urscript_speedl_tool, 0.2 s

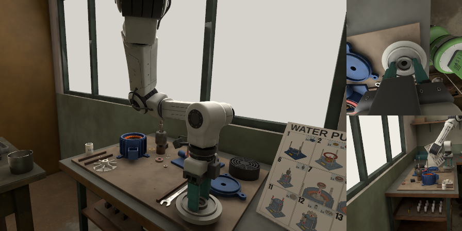R 80 317 463, 0 100 0, -60 0 -80, 47. Base. Camera 378, 1 20 98, 100 -4 0

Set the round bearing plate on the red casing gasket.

speedl(in_tool([-0.069, -0.126, -0.182, 0.00, 0.00, 0.00]), a=5)
rq_move(155)
set_base([0.000, 0.000, 0.00])
